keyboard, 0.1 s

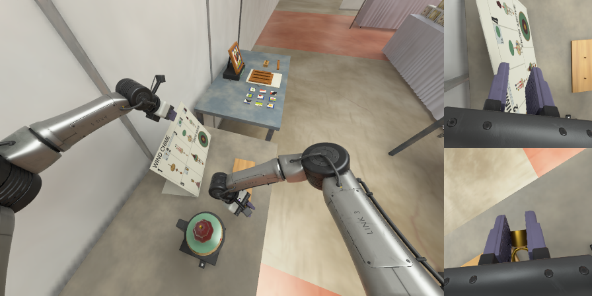R 106 628 166, 66 69 -30, -58 22 -79, 21. L -213 396 473, 25 84 48, 89 0 -46, 25. Base. Camera 749, 0 79 61, 100 0 0

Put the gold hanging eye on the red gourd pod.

R> a1 r5 i2 e4 x9
